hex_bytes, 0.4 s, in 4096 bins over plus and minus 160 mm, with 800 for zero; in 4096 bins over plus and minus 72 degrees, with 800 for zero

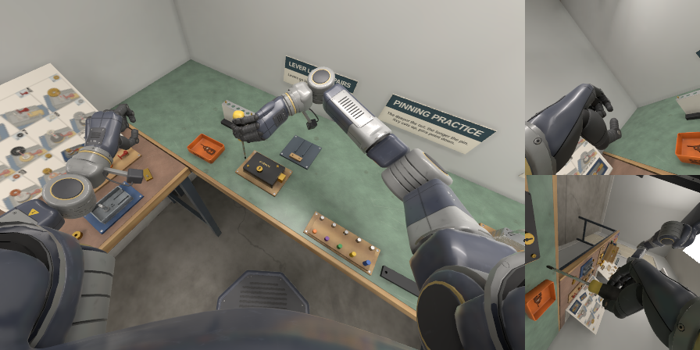R -59 416 413, -88 39 28, -29 3 -96, 25, tips 15 25 124, 21 64 126, 4 66 125, -12 64 121, -28 62 110. L -337 387 395, 1 64 77, 0 77 -64, 6, tips 18 -32 107, 18 -62 108, 7 -43 74, -10 -40 66, -21 -39 60. Base. Head 3 58. Camera 637, 0 85 53, 100 0 0

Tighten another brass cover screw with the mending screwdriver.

93983A8177F28007FBE458008008008008008008008008008008008008008008008058007FD800800800EF8800800800800800800800800800800800800800800800800800800800800
